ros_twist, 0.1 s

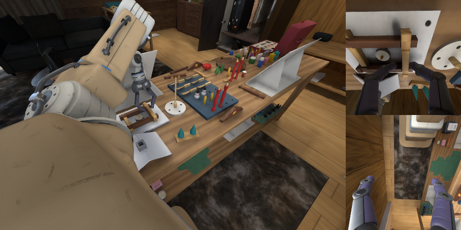R 367 -177 305, 0 0 -100, 0 100 0, 126, tips 0 -74 146, 0 74 147. L 266 570 66, -1 -34 -94, 100 0 -1, 29, tips 0 23 146, 0 -23 146. Base. Head 55 45. Camera 73 69 537, 40 58 -71, 82 -57 0

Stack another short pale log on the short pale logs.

right_twist: {linear: {x: 0.000, y: 0.000, z: 0.000}, angular: {x: 0.00, y: 0.00, z: 0.00}}
right_gripper: {position: 0.126}
right_thumb: {thumb_x: 0.000, thumb_y: 0.000, thumb_z: 0.000}
right_index: {index_x: 0.000, index_y: 0.000, index_z: 0.000}
left_twist: {linear: {x: -0.185, y: 0.033, z: 0.080}, angular: {x: 0.26, y: 0.35, z: 1.05}}
left_gripper: {position: 0.029}
left_thumb: {thumb_x: 0.000, thumb_y: 0.000, thumb_z: 0.000}
left_index: {index_x: 0.000, index_y: 0.000, index_z: 0.000}
cmd_vel: {linear: {x: 0.000, y: 0.000}, angular: {z: 0.00}}
head: {pan: 0.00, tilt: 0.00}
